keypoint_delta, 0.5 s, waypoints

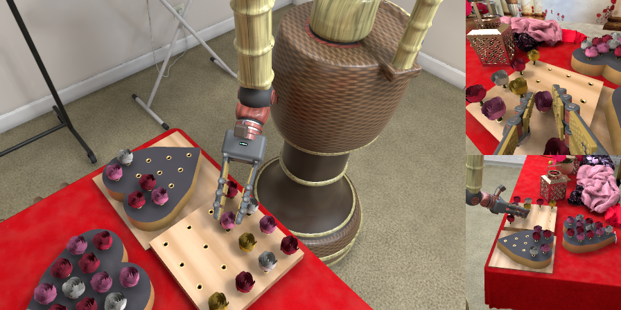R -4 670 408, -22 48 -85, -97 0 25, 32. Camera 747, 0 76 65, 100 0 0

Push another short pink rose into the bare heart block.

R495468506495500502503500499
